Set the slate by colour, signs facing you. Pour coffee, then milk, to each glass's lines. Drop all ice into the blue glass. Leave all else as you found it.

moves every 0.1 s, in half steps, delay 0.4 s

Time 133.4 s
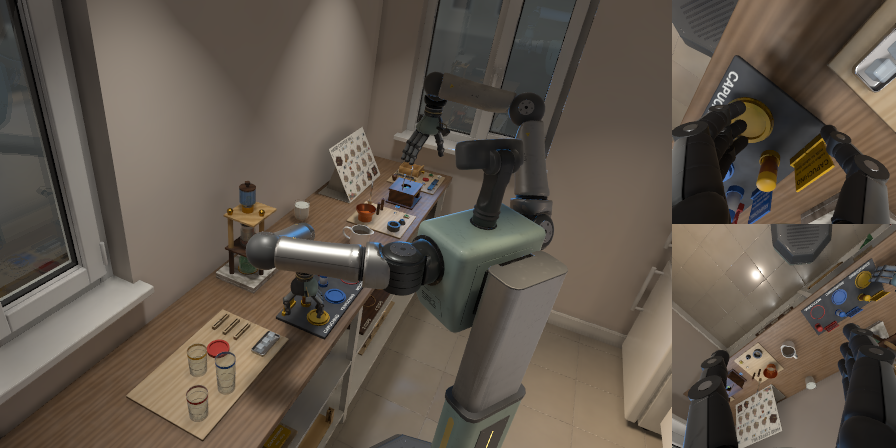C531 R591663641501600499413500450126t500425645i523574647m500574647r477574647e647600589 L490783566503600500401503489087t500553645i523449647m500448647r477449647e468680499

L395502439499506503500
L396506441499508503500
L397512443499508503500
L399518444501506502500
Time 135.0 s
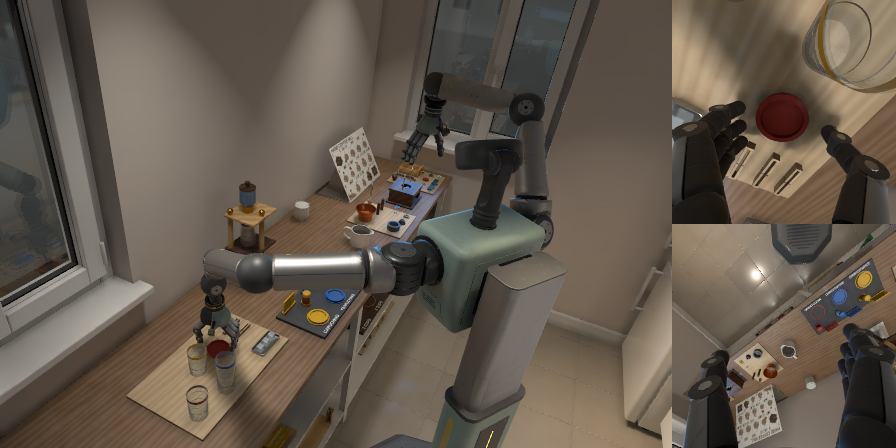C531 R591663641501600499413500450126t500425645i523574647m500574647r477574647e647600589 L428789532500600500400500501088t500554645i523449647m500448647r477448647e468680480

hold
hold
hold
L504504500
L504510500501502497500
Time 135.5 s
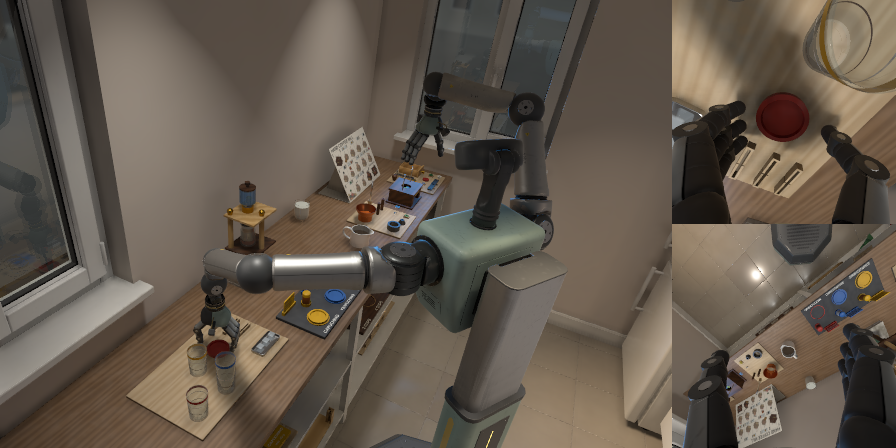C531 R591663641501600499413500450126t500425645i523574647m500574647r477574647e647600589 L428789532500600500400500501088t500554645i523449647m500448647r477448647e468680480

L504516500500502496500
L504522500
L504520500
L504512498
hold
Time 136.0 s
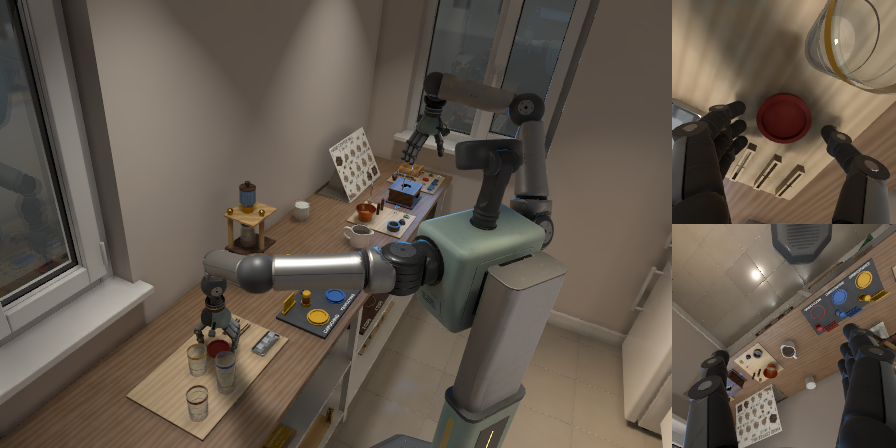C531 R591663641501600499413500450126t500425645i523574647m500574647r477574647e647600589 L429791532502600500400502502088t500554645i523449647m500448647r477448646e468681481

hold
Lt500497500i500501500m500502500r500502500
Lt500493500i500504500m500505500r500506500
Lt500490500i500508500m500509500r500509500
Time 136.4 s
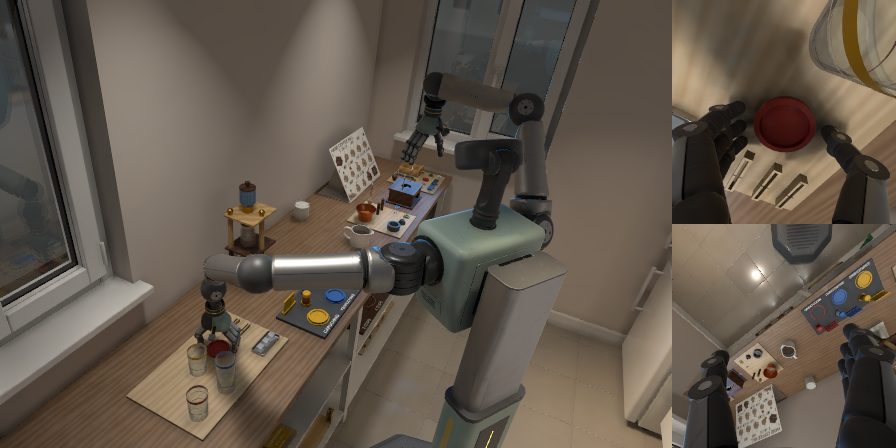C531 R591663641501600499413500450126t500425645i523574647m500574647r477574647e647600589 L429795532502600500400502502088t500554645i523449647m500448647r477448646e468683483

Lt500489500i500510500m500511500r500511500
Li500510500m500505500r500505500
Lt500494500i500504500m500505500r500505500
Lt500506500i500500499m500501500r500501500
Lt500501500i500501500m500504500r500503500
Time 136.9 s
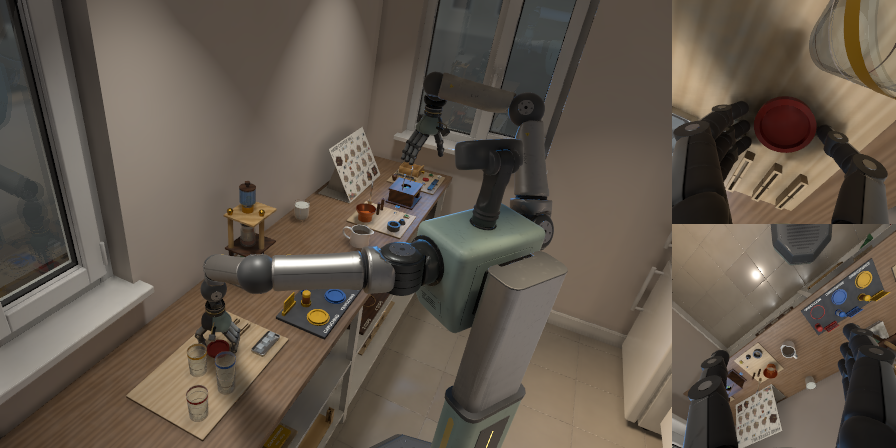C531 R591663641501600499413500450126t500425645i523574647m500574647r477574647e647600589 L429795532502600500400502502072t500545645i523455647m500456647r477457646e468683483

Lt500494500i500504500m500507500r500505500
Lt500484498i500510499m500511499r500510499
Lt500485498
L502492499t500485498i500509499m500514499r500509499
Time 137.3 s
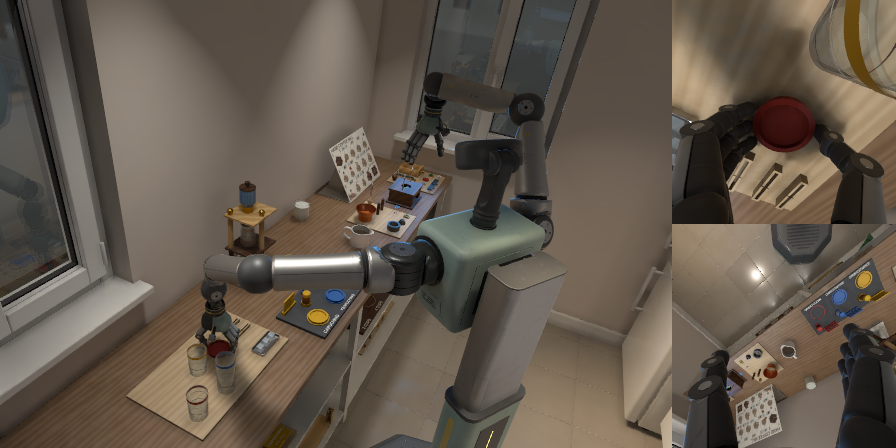C531 R591663641501600499413500450126t500425645i523574647m500574647r477574647e647600589 L429795532502600500400502502071t500545645i523459647m500457647r477460646e468683483

L502484499t500487498i500508499r500506499
L504472500t500489499i500506499m500512499r500504500
L504464500t500491499i500505500m500510499r500502500
L502468499t500491499i500504500
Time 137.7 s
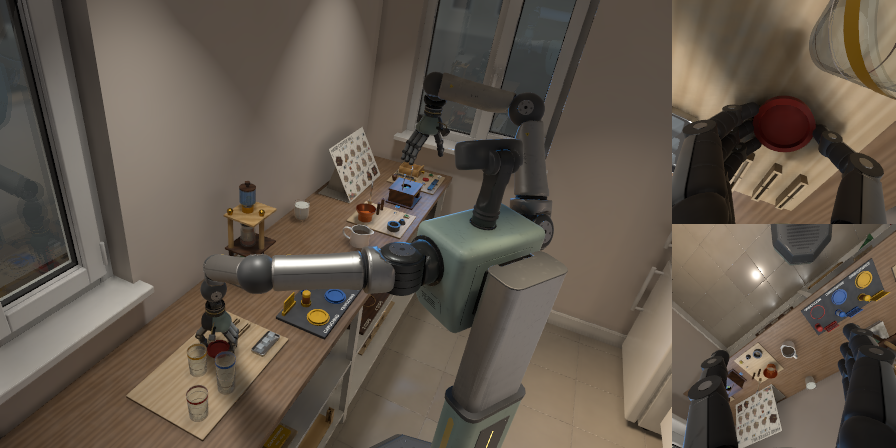C531 R591663641501600499413500450126t500425645i523574647m500574647r477574647e647600589 L429795532502600500400502502066t500542645i523464646m500458647r477467646e468683483

L502478499t500492499i500503500m500509499r500501500
L502488499m500510499
Lt500492499
hold
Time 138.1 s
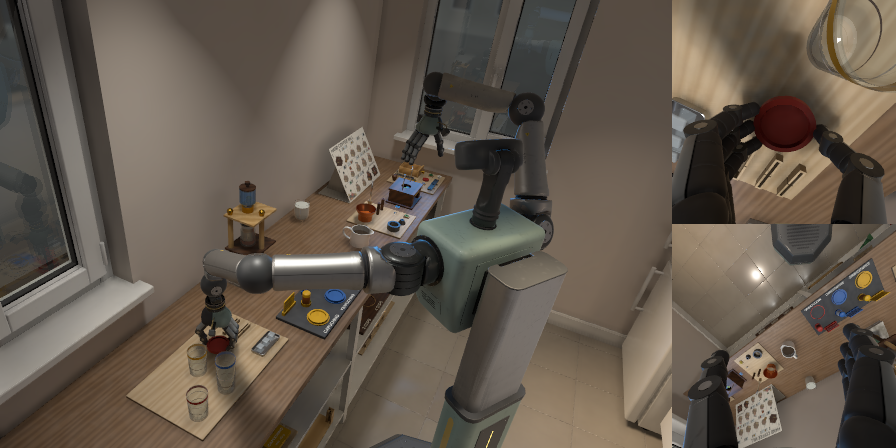C531 R591663641501600499413500450126t500425645i523574647m500574647r477574647e647600589 L429789532502600500400502502067t500543645i523464647m500459647r477467646e468680481

Lt500492500
L504496500
L512492508
L523490519
L541484537
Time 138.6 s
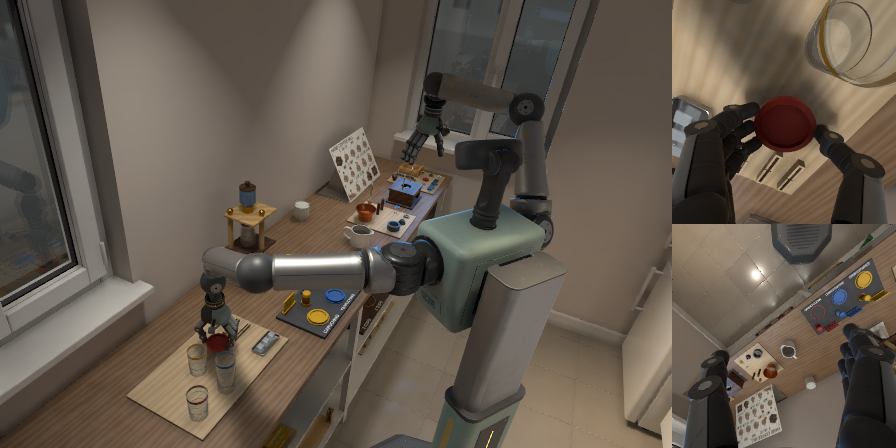C531 R591663641501600499413500450126t500425645i523574647m500574647r477574647e647600589 L429788532502600500400502502067t500544645i523464647m500459647r477467646e468680480

L558478552t500490499
L572472566e497488529
L581468573499500498500e496486543
L586466577t500491499
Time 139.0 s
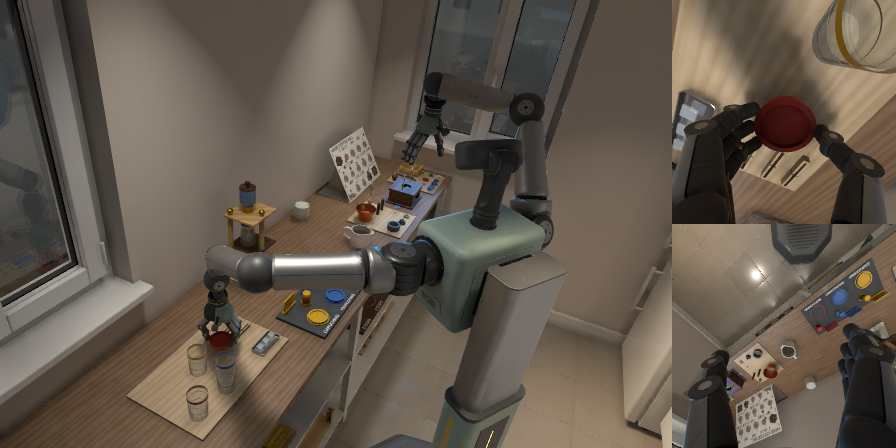C531 R591663640501600499413500450126t500425645i523574647m500574647r477574647e647600589 L433786537502600500400502502067t500544645i523464647m500459647r477467646e468680481

L586468577
L586468577
L586468577
L586472577t500492500e505492571
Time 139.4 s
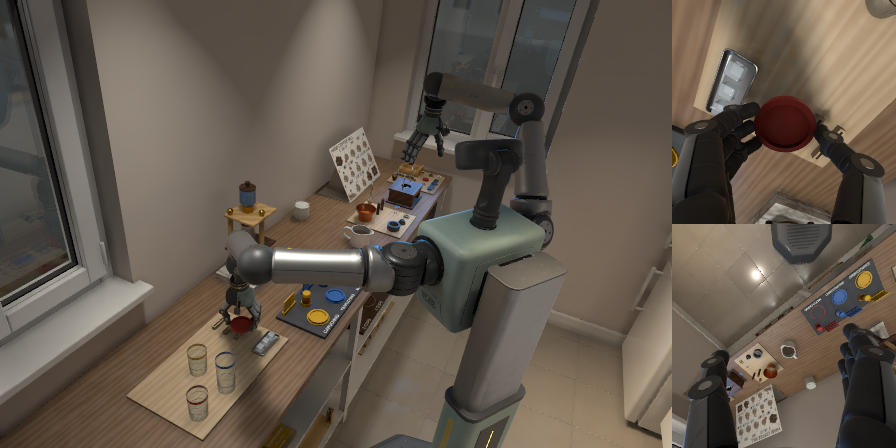C531 R591663641501600499413500450126t500425645i523574647m500574647r477574647e647600589 L447781550502600500400502502067t500544645i523464647m500459647r477467646e467678486

L586478577e511482580
L584484580e516478586
L583490576e523484588
L585494576t500491499
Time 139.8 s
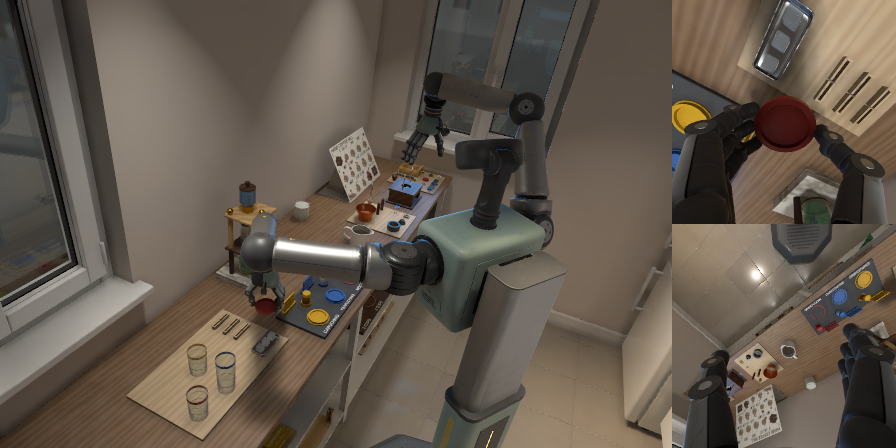C531 R591663641501600499413500450126t500425645i523574647m500574647r477574647e647600589 L465774567503600500400503502067t500544645i523464647m500459647r477467646e467676497

L586496577502500499500t500490499r500502499
L584498578i500504499m500510499
L586498579r500502500e554490597
L590500582e562486600
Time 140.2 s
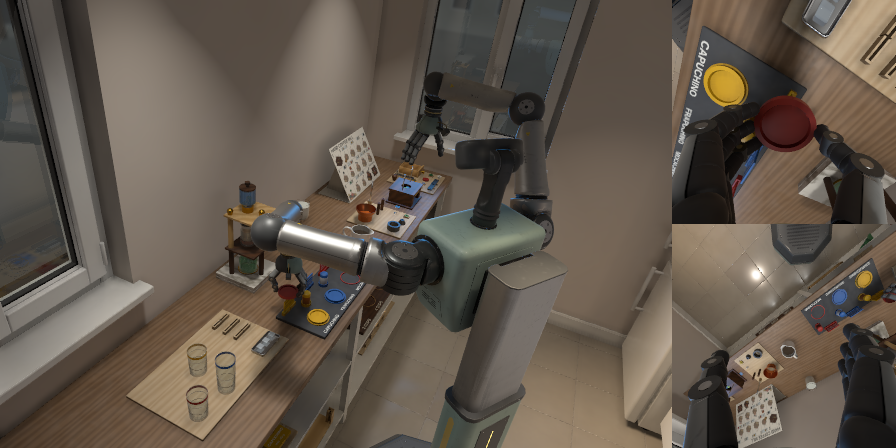C531 R591663641501600499413500450126t500425645i523574647m500574647r477574647e647600589 L486772586503600499400503502067t500544645i523464647m500459647r477467646e473673519

L590498584e566500592
L590500582e572514587
L590504582e580514586
L584512578t500492499i500503500
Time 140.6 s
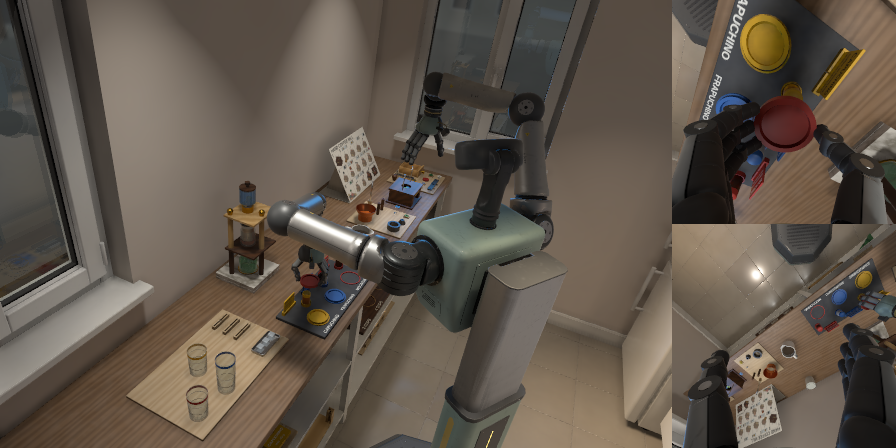C531 R591663641501600499413500450126t500425645i523574647m500574647r477574647e647600589 L502772601503600500400503502067t500544645i523465646m500459647r477467646e479672534

L579524572
L573536568503500501500
L565548558
L550550544
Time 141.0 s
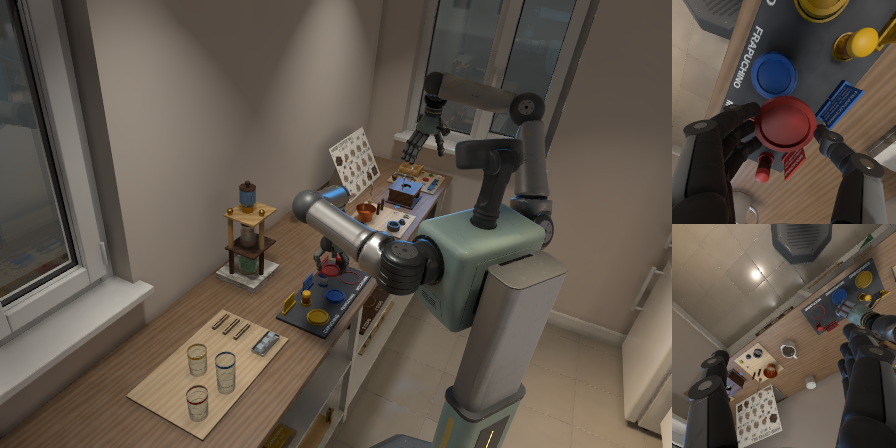C531 R591663641501600499413500450126t500425645i523574647m500574647r477574647e647600589 L523774622504600499400504502067t500544645i523465646m500459647r477467646e499674557

L537546532t500492500r500501500
L520534518
L509520505m500509499
hold
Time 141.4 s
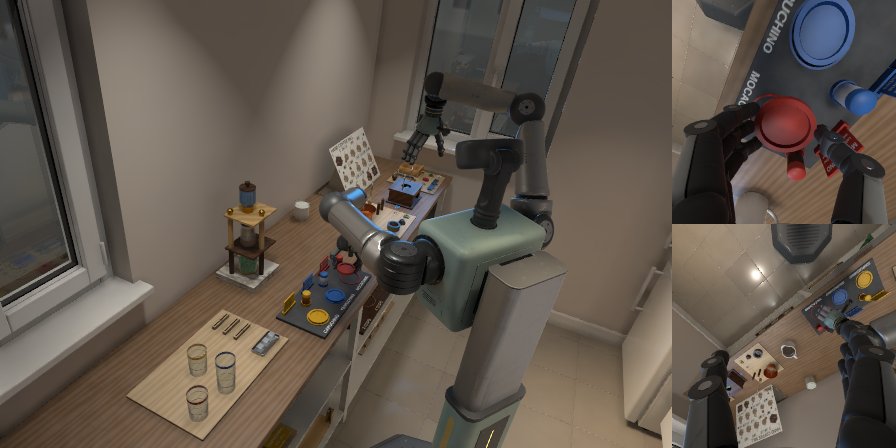C531 R592663641501600499413500450126t500425645i523574647m500574647r477574647e647600589 L536782634503600500400503502067t500544645i523465647m500459647r477467646e514680566

L500500496
Lt500490499m500510499
hold
hold
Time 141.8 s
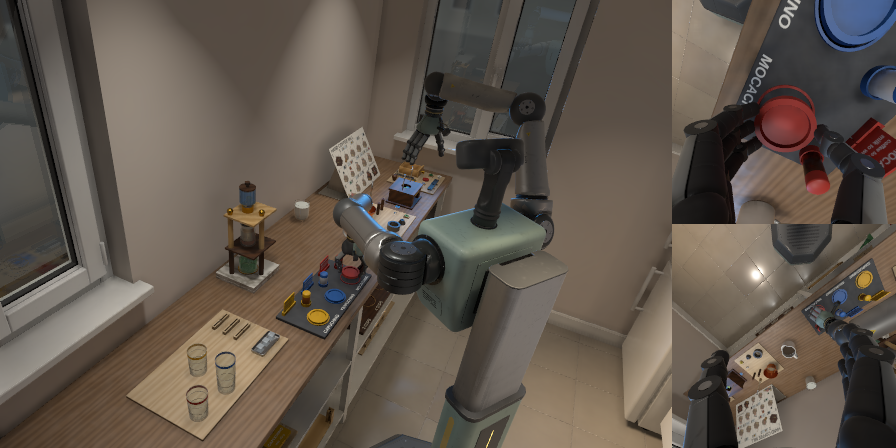C531 R592663641501600499413500450126t500425645i523574647m500574647r477574647e647600589 L540789638503600500400503502067t500544645i523465647m500460647r477467646e525687571

Lt500491499r500502499
L498498494
L495500493
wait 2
L500496496
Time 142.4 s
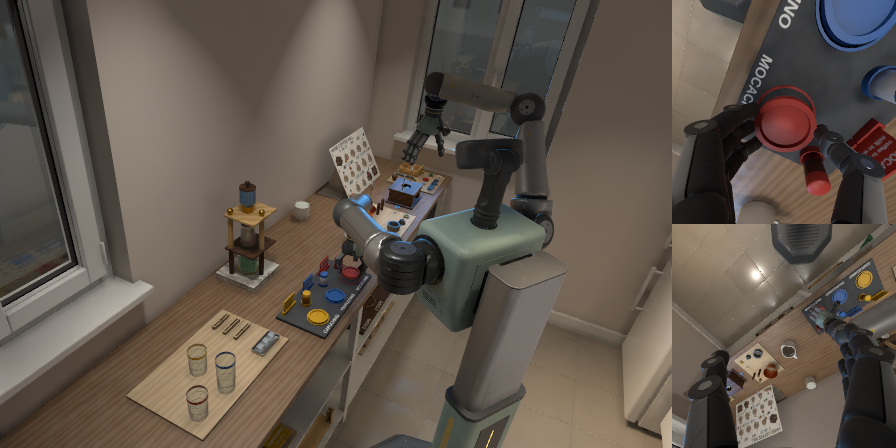C531 R592663641501600499413500450126t500425645i523574647m500574647r477574647e647600589 L540789638503600500400503502067t500544645i523465647m500459647r477467646e525687571

hold
L500498496
L500504496498500501500
L500508496
